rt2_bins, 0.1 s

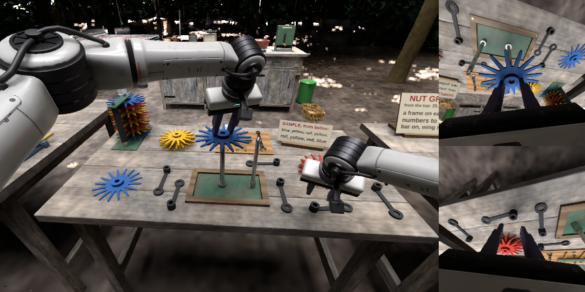R 661 -98 75, 50 -5 -87, 10 99 0, 46. L 657 211 231, 39 31 -87, -63 78 0, 38. Base. Camera 153 32 529, 78 29 -55, 35 -94 0

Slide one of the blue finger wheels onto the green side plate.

0 128 128 128 128 128 128 164 128 128 120 128 128 128 196 128 128 128
